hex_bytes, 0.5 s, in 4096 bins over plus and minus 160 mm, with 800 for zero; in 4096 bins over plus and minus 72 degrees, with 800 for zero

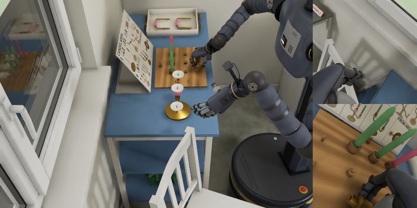R 160 1289 1540, 4 100 9, -91 0 42, 25, tips 15 26 124, 23 66 125, 6 66 125, -9 40 59, -21 39 54. L 122 938 942, -39 55 74, 64 -42 65, 96, tips 15 12 123, 21 -106 124, 4 -106 125, -13 -107 122, -28 -104 102. Base. Camera 1332, -4 72 70, 100 6 0

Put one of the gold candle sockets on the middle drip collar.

7898053297016D8727E3D8008008008008008008008008007FB8107E17FC80D7F3800800800800800800000800800800800800800800800800800800800800800800800800800
